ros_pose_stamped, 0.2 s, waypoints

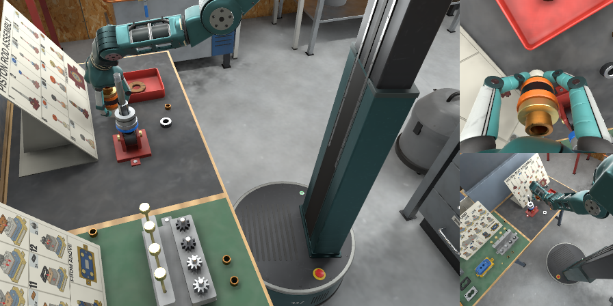R 614 -22 895, 0 0 -100, -73 69 0, 28, tips 0 -21 152, 19 11 152, -21 12 152. Camera 340 833 1609, -6 -68 -73, -100 4 4
pose: {position: {x: 0.6137, y: -0.0218, z: 0.8946}, orientation: {x: -0.395, y: 0.919, z: 0.001, w: 0.000}}
gripper: {position: 0.0281}
thumb: {thumb_x: 0.0000, thumb_y: -0.0207, thumb_z: 0.1515}
index: {index_x: 0.0195, index_y: 0.0112, index_z: 0.1523}
middle: {middle_x: -0.0206, middle_y: 0.0119, middle_z: 0.1517}

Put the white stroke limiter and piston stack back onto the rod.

pose: {position: {x: 0.6071, y: -0.0097, z: 0.9381}, orientation: {x: -0.412, y: 0.911, z: 0.001, w: 0.000}}
gripper: {position: 0.0128}
thumb: {thumb_x: 0.0000, thumb_y: 0.0108, thumb_z: 0.1320}
index: {index_x: -0.0205, index_y: -0.0117, index_z: 0.1198}
middle: {middle_x: 0.0174, middle_y: -0.0101, middle_z: 0.1217}
